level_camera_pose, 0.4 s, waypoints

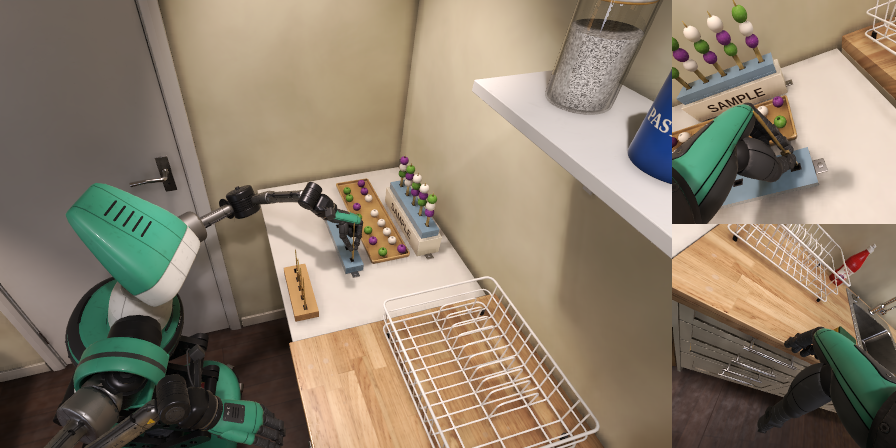R -172 896 354, 0 100 0, 100 0 8, 96, tips 15 -12 123, 21 106 124, 4 106 125, -13 107 122, -28 104 102. L 59 929 922, 15 95 -29, -91 2 -40, 0, tips 16 -37 124, 18 -51 125, 6 -44 64, -10 -43 57, -22 -42 52. Base. Camera 988, 0 67 74, 100 0 0
R457724338500600500600500508096t500500500i500500500m500500500r500500500l500500500 L515732481515595471409502460000t500500500i500500500m500500500r500500500l500500500 B500500500

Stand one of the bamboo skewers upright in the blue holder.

L515734481516595472409503458000t502492498i501508497m500500501
